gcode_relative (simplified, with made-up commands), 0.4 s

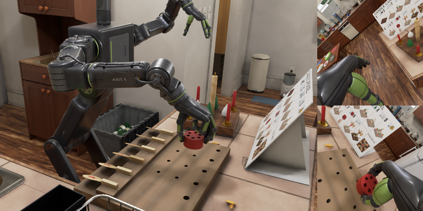R 588 -403 145, 0 0 -100, 89 46 0, 51, tips 15 12 124, 24 79 125, 6 78 125, -10 42 56, -22 41 51. L 340 339 321, 0 0 -100, -100 0 0, 96, tips 15 12 123, 21 -106 124, 4 -106 125, -13 -107 122, -28 -104 102. Base. Camera 813 -1186 563, -37 85 -37, 91 41 3

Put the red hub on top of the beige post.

T1 G91 G1 X-11.7 Y87.1 Z36.2 A-0.1 B0.0 C11.7 S36.7
